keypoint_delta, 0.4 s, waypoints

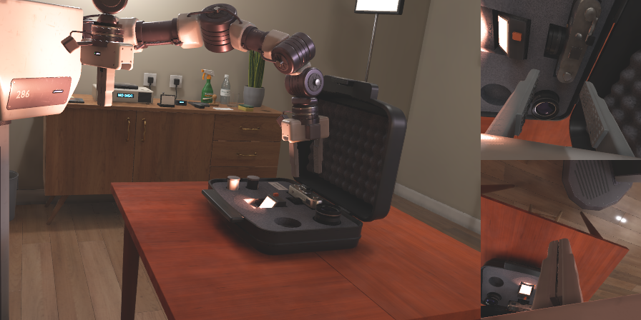R -270 168 1019, 0 100 0, -85 0 53, 0. L 200 302 1175, 16 99 -2, 91 -14 40, 54. Camera 1176, 3 24 97, 99 -11 0

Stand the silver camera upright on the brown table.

R499500501494501493509501506 L521535504498501502498499502
